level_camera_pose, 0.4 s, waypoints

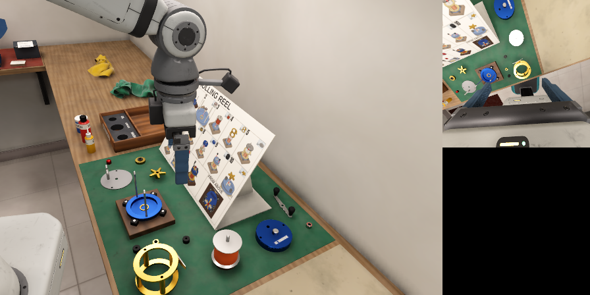R -57 334 463, 0 100 0, 23 0 -97, 110. Base. Camera 1450, 4 55 83, 100 -7 0
R486583366500600500523500403110 B500500500

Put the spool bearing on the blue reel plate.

R486588366500600500523500403110
